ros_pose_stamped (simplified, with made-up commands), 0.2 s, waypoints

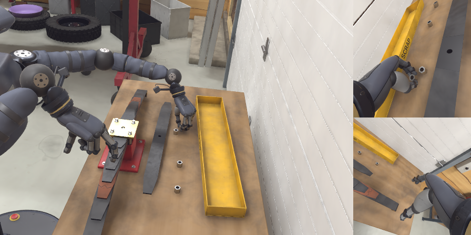R 493 -290 320, 0 0 -100, 100 0 0, 96, tips 15 -12 123, 23 106 124, 6 106 125, -10 40 66, -21 39 60. L 697 327 19, -1 -1 -100, -71 71 0, 13, tips 14 -31 124, 24 -58 125, 6 -60 126, -10 -43 56, -22 -41 51. Base. Camera 730 -985 892, -4 85 -53, 99 10 8
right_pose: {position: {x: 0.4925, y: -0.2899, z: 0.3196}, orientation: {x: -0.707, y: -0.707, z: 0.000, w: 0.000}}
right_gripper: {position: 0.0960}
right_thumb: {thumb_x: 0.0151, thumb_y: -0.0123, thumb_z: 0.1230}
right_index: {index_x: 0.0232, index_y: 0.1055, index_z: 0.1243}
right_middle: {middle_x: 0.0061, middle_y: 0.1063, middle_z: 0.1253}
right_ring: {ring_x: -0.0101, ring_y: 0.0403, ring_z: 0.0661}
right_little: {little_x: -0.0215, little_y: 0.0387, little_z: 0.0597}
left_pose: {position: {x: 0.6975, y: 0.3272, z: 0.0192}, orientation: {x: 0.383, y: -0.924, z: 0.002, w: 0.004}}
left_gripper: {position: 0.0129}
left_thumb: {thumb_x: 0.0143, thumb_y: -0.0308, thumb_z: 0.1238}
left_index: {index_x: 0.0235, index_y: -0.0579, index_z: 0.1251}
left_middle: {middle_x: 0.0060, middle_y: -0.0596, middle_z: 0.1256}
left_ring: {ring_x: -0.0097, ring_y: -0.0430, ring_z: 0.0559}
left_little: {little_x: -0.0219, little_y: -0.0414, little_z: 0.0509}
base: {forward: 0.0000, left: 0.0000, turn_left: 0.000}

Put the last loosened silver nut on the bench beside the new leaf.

right_pose: {position: {x: 0.4918, y: -0.2888, z: 0.3200}, orientation: {x: -0.707, y: -0.707, z: 0.000, w: 0.000}}
right_thumb: {thumb_x: 0.0149, thumb_y: -0.0120, thumb_z: 0.1231}
right_index: {index_x: 0.0231, index_y: 0.1056, index_z: 0.1242}
right_middle: {middle_x: 0.0062, middle_y: 0.1063, middle_z: 0.1253}
right_ring: {ring_x: -0.0102, ring_y: 0.0394, ring_z: 0.0674}
right_little: {little_x: -0.0209, little_y: 0.0386, little_z: 0.0602}
left_pose: {position: {x: 0.6973, y: 0.3292, z: 0.0152}, orientation: {x: 0.383, y: -0.924, z: 0.001, w: 0.000}}
left_gripper: {position: 0.0000}
left_thumb: {thumb_x: 0.0143, thumb_y: -0.0363, thumb_z: 0.1228}
left_index: {index_x: 0.0234, index_y: -0.0558, index_z: 0.1243}
left_middle: {middle_x: 0.0057, middle_y: -0.0552, middle_z: 0.1229}
left_ring: {ring_x: -0.0098, ring_y: -0.0432, ring_z: 0.0558}
left_little: {little_x: -0.0215, little_y: -0.0414, little_z: 0.0508}
